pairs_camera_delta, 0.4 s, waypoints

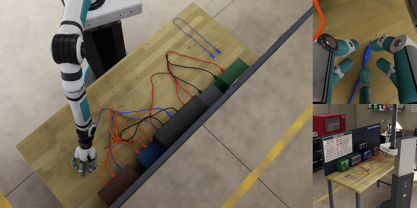R -360 325 1247, -16 85 50, -89 -34 30, 41, tips 0 -29 147, 27 -9 146, 16 23 147, -17 23 147, -27 -9 146. Base. Camera 1351, 4 -31 -95

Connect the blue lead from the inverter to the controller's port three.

position x=-21 y=+24 z=+5 rotation rx=+0.3 ry=-0.8 rz=-2.5 grip=+1 thumb thumb_x=+0 thumb_y=+0 thumb_z=+0 index index_x=+0 index_y=+0 index_z=+0 middle middle_x=+0 middle_y=-1 middle_z=+0 ring ring_x=+0 ring_y=+0 ring_z=+0 little little_x=+0 little_y=+0 little_z=+0 | base forward=+0 left=+0 turn_left=+0.0
